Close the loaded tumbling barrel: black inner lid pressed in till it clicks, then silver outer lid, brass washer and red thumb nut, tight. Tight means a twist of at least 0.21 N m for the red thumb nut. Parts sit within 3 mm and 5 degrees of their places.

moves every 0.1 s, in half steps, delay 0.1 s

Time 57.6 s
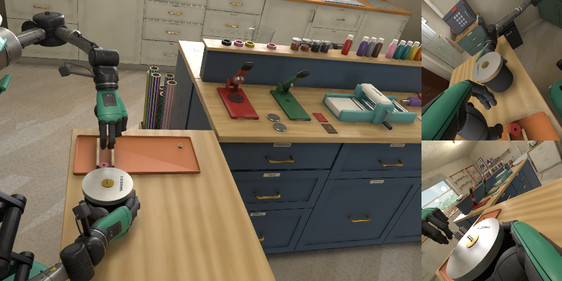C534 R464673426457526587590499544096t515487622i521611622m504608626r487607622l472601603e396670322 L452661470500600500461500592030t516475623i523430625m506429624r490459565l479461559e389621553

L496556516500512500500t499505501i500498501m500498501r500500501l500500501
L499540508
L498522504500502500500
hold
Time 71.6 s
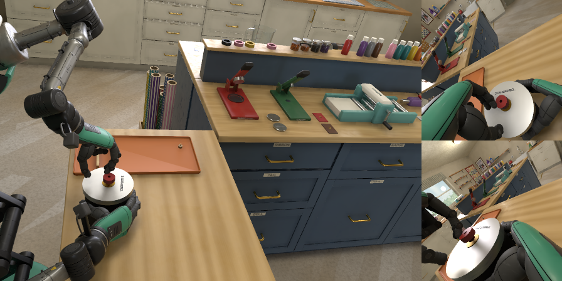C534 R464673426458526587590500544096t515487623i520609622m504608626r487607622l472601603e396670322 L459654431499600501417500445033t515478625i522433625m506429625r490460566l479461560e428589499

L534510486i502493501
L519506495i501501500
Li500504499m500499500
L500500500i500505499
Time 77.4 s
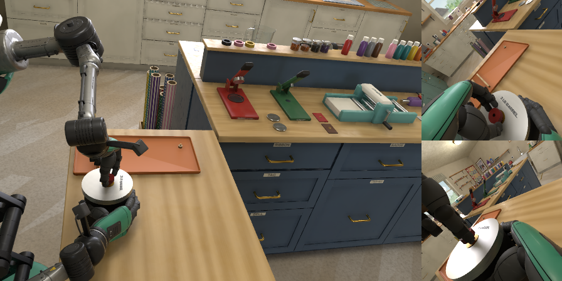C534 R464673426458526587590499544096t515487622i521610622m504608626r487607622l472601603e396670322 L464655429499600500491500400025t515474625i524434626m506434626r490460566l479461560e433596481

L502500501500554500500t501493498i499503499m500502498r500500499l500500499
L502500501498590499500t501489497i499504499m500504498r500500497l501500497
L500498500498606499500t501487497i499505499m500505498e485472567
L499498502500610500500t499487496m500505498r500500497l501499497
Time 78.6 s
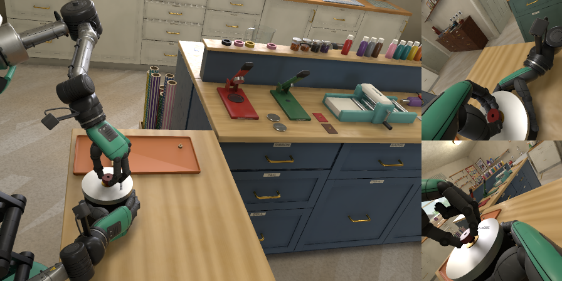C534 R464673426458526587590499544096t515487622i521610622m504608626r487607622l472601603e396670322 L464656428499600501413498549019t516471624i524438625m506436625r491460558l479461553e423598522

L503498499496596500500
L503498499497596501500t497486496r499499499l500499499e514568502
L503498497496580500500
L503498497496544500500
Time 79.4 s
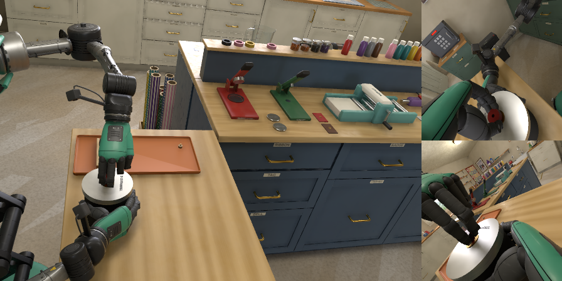C534 R464673426458526587590499544096t515487622i521610622m504608626r487607622l472601603e396670322 L464656428501600500485500599019t517472625i524439625m506437625r490457556l478458551e424615526

L503498497499482502500t500499500i500501500m500500499r500501500
L503500497502452501500t500501500i500499500m500499500
L503500499502422501500t500501500i500498500m500498500
L502500501500406500500t500501499i500497500m500497500
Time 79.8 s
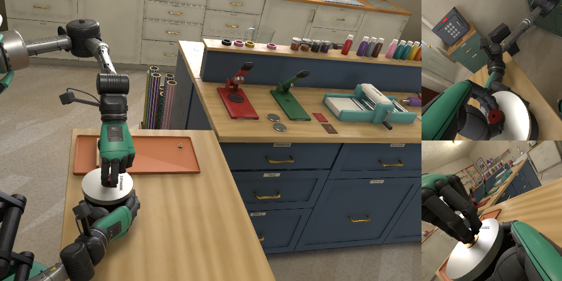C534 R464673426458526587590499544096t515487622i521610622m504608626r487607622l472601603e396670322 L464656428500600501462499592022t517475625i524438625m506436625r490458556l478458550e423612527

L500500500500404500500t500501499i500497500m500497500
L500500500500402500500t500504499i500493500m500494500r500501504l500500502
L500500500503398499500t499504500i500493501l501502505
L500500500503396499500t499503500m500496500r500501507l501503505
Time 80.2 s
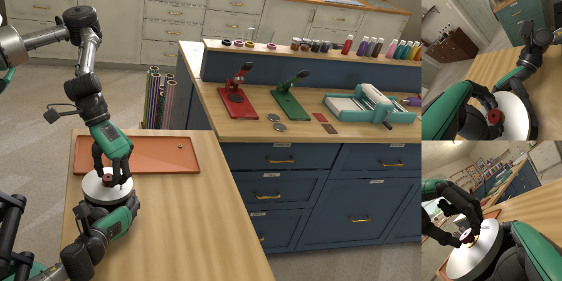C534 R464673426458526587590499544096t515487622i521610622m504608626r487607622l472601603e396670322 L465656428499600500411499545031t517477624i524432625m506431625r490459558l478458552e423602524

L502498501503394499500t499500500r500501505l500501504e530462411
L501500503503394499500i500499500r500500504l500500503
L499500502502394501500r500500502l500500503e524478404
L497500501502394501500r500500502
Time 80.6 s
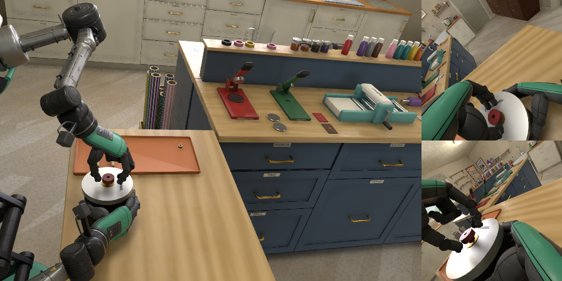C534 R464673426458526587590499544096t515487622i521610622m504608626r487607622l472601603e396671322 L465656428500600499404500471035t516479624i524428625m506428625r490459564l478460557e429595508

L497500501504394502500r500500502e509476400
L497500501504420502500l501500501e498470421
L497496501504462502500
Rt498527503i499484504m501482501
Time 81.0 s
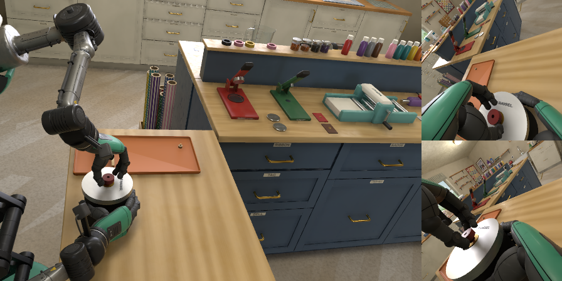C534 R464673426458526587590499544096t515487622i521610622m504608626r487607622l472601603e396670322 L465656428500600500441500420035t516478624i524428625m506428625r490459566l479461559e431591490

hold
L498500499500500500500i500501500
Lt499496500i500505500m500504500
hold
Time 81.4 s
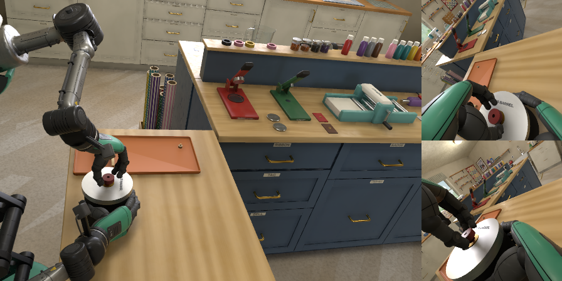C534 R464673426457526587590499544096t515487622i521609622m504608626r487607622l472601603e396670322 L464656429500600500442500419034t516478624i524429625m506429625r490459566l479460559e431590489

Lt500496500i500505500m500504500
Lt500496500i500505500m500504500
Li500505500m500504500
Lt500501500i500505500m500504500
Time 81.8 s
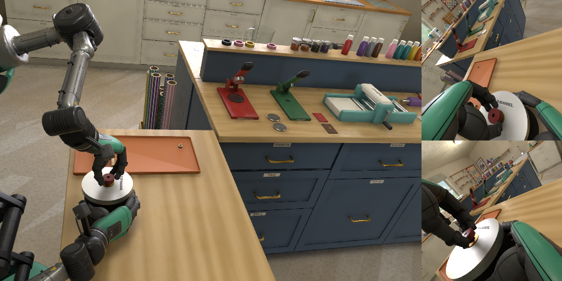C534 R464673426457526587590499544096t515487622i520609622m504608626r487607622l472601603e396670322 L464656428500600500441500419024t515474624i524436626m506434625r490459566l479460559e431590488

Li500506500m500504501
Lt500499500i499501500m500499501
L500500500t501489498i499505498m500503498r500500499l500500499
Lt502481495i498508496m500506496r500500497l500500497
Lt501481494i498510496m500508496
Lt501481494r500500497l501500497
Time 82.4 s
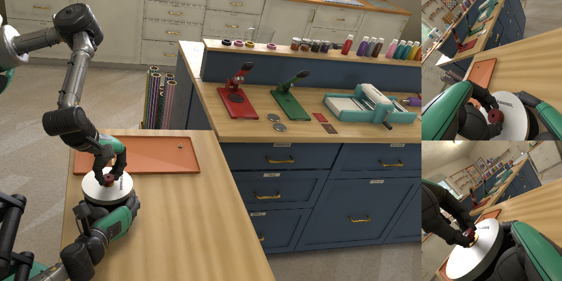C534 R464673426457526587590499544096t515487622i520609622m504608626r487607622l472601603e396670322 L464656428500600500441500419020t515473624i524439625m506437625r490459565l479460558e431591488

L499498502500506500500t501481494i498511497m500508497r500500497
L497498501500512500500t501480494l500500498
L497498501500540500500r500500497l500500498
L500500500500576500500t500479494i498512496m499509497l500500498e488490562
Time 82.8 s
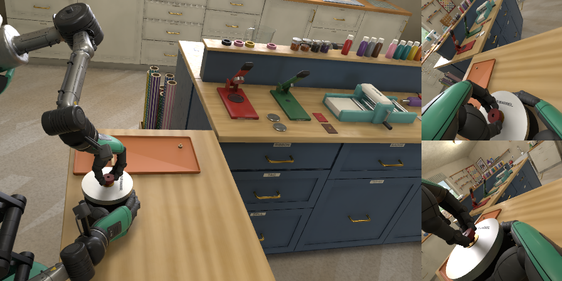C534 R464673426457526587590499544096t515487622i520609622m504608626r487607622l472601603e396670322 L464656428500600500438500421019t516472624i523439626m506437624r490460561l479460555e431590489

L500500500497598501500t500477492i498514495m499510496r500499497l500499498
L500500500497604501500t500474490i498515494m499511495l500499498e479506593
L499500497498606499500t499473490r499499498
L499500497498608499500m500510496r499499498l500499499e472524595
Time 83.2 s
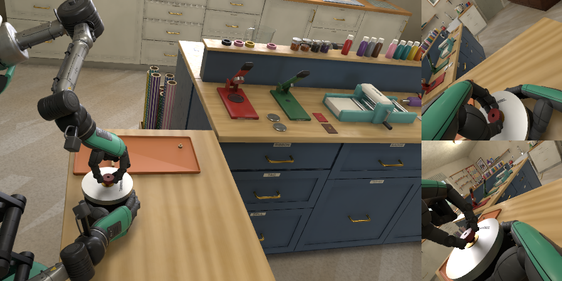C534 R464673426457526587590499544096t515487622i520609622m504608626r487607622l472601603e396670322 L464656428499600500404499473018t518472624i523439625m505438624r491459558l479459552e427590504

L499500497497608501500l500499499
L499500497497608501500
L499498497498592499500t494473490m501508496r500499499
L499498497496566498500
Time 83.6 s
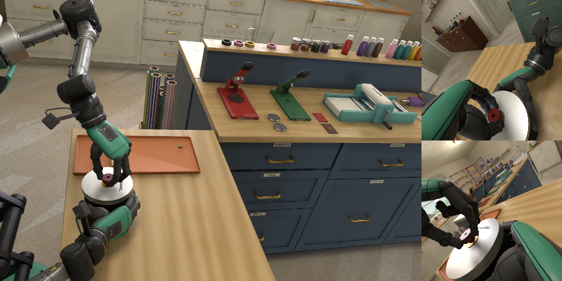C534 R464673426457526587590499544096t515487622i520609622m504608626r487607622l472601603e396670322 L464656428499600501413499549017t521471624i524439625m505440624r490458556l478458551e422597522

L498498495498550499500t490474490m501507497e498524516
L496498494498546499500
L496498494499546502500
L496498494499546502500t488474490m501506497e506524502
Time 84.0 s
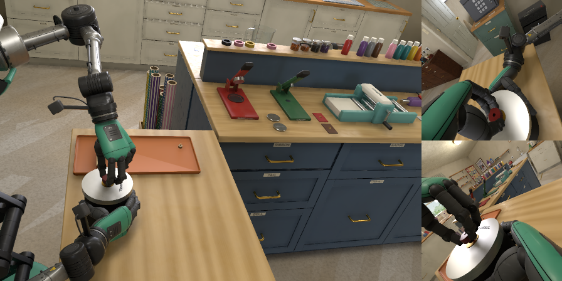C534 R464673426458526587590499544096t516487622i521609622m504608626r488607622l472601603e396671322 L465656429500600500439500579016t522471624i524438625m505441624r490457556l478458551e421604527

L494498493500534500500
L494498493498518499500
Lt487474489m501505497
hold
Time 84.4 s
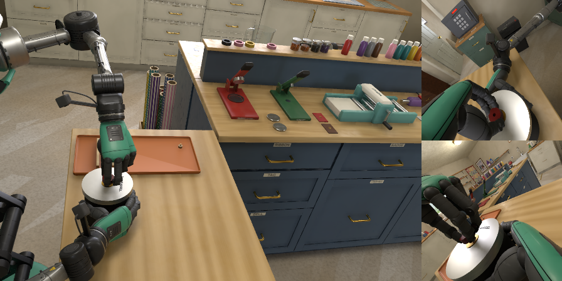C534 R464673426458526587590499544096t515487622i520609622m504608626r487607622l472601603e396670322 L465656428501600500458500591016t522471624i524438625m505441624r490457556l478458551e422607528

Lt486474489
L494498493502514501500
L494498493502530501500
L494496493499532502500
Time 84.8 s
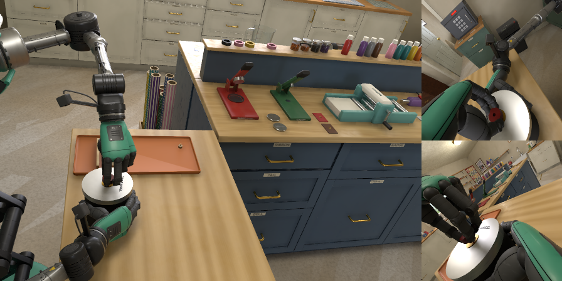C534 R464673426458526587590499543096t515487622i520609622m504608626r487607622l472601603e396670322 L465656428500600500461500592016t519471624i524438625m505441624r490457556l478458551e422608528

hold
hold
Rt498526503i501487504m500484501r501491502l500498501 Lt491474490i498515495m501504498
Rt499512502i500494502m500492501r500494502l500500501 Lt495488497i499507498m501502499
Rt500499500i499500500m500500501r499500500 Lt500501500i499500500m500499500
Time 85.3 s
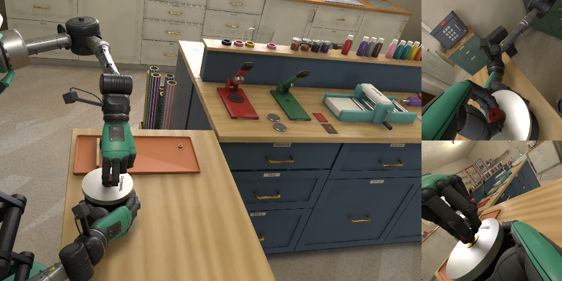C534 R464673426458526587590499543096t515487622i521609622m504608626r488607622l472601604e396670322 L465656428500600500472500596017t519471624i524438625m505441624r490457556l478458551e423611527

Ri499500500m500501500r500501500l500502499 Li499499500
Rt500499500i500501499m500501499r500501499l500502498 Lt499501500i500498500m500498500
Rt500501500i500502498m500502498r500502499l500503498 Lt498501500i500498500m500498500
Rt501500500i500503498m500503498r500503498l500504497 Lt499501500i500496500m500497500
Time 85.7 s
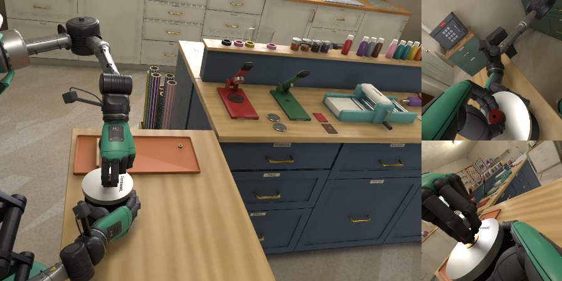C534 R464673426458526587590499544096t515483621i520611621m504610625r487609622l472602603e396670322 L464656428500600499474500596022t520475625i523437626m504439624r490457556l478458551e423611527

Rt500492495i500510493m500507494r500509494l500511493 Lt498507499i500491499m500488500r500502503l500501501
Rt500488493i500514490m500509493r500513490l499514489 Lt497509499i500490500m501488501r500502506l501502505
Rt501485490i500514489m500515487r500513490l498515486 Lt497505500m501491501r500501505l500501504
Rt499490492r500511491l498510490 Lt498501500r500500503l500501503
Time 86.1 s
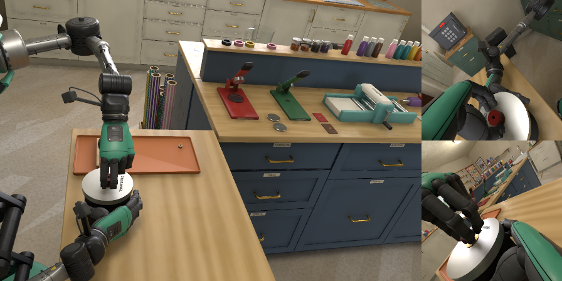C534 R464673427457526587590500544096t516477618i520621614m504617620r487618615l471614595e396670322 L464655428500600500474500597037t518481624i524428625m505429624r490459559l478460553e423611527

Rt499495495i501504497m500507494 Lm501498500r500500502l501502503
Rt499498497 Lt499499500r500500502
R504496491t500499498 L500488500r500500502l501501502
R512492477i500498502 L500470500r500500502l500500501
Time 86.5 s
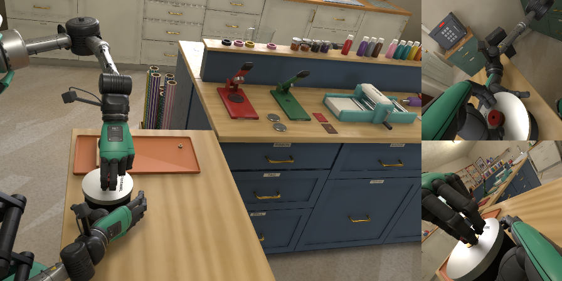C534 R464673427457526587590500544096t515467610i521629607m504628610r487629607l470623586e396670322 L464656428500600500474500597042t516482624i524425626m506425625r490459563l479462557e423611527

R520486456 L498446504r500500502e493472501
R529482439 L495424511r500500502l500499501
R534478427 L494412526
R537478424 L490412539l500499501
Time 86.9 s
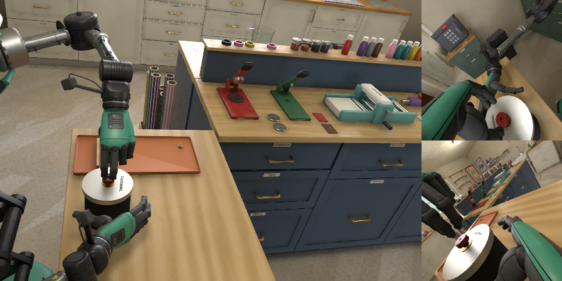C534 R468671418457526587590500544096t515466608i521628609m504628610r487629607l470623586e396668320 L464645429500600500474500597042t515482624i524425626m506425625r490460565l479462558e422606527

R536468428 L490426541
R531454435 L493446534
R522450451 L496470520
R515456469e509490493 L497488507e495488502
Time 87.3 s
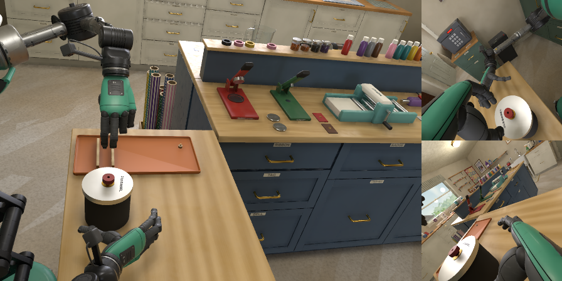C534 R475664403457526587590500544096t515466608i521627609m504628610r487629607l470623586e397665318 L462630436500600499474500596042t515482624i524425626m506425625r490459566l478461559e418602531

R509470484e510488491
hold
R500496500
hold
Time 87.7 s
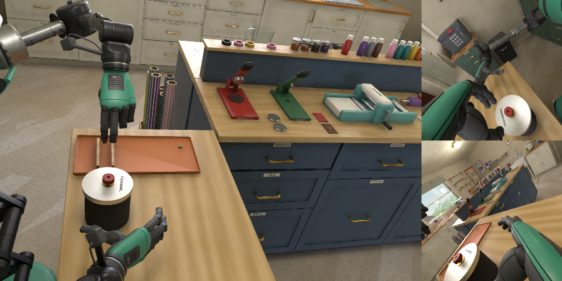C534 R478657398457526587590500544096t515466608i521627609m504628610r487629606l470623586e399663316 L461628437499600500474500597042t515482624i524425626m506425625r490459566l478461559e417601531

hold
hold
R500500500
hold
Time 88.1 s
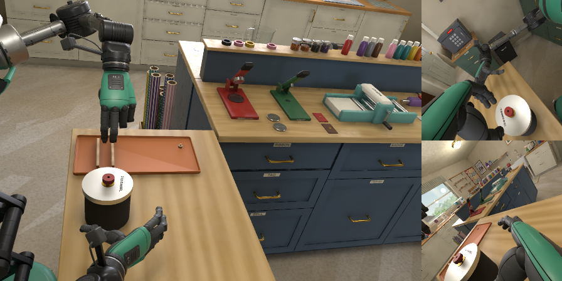C534 R478657398457526587590500544096t515466608i521627609m504628610r487629606l470623586e399663316 L461628437500600500474500597042t515482624i524425626m506425625r490459566l478461559e417601531

hold
hold
hold
hold
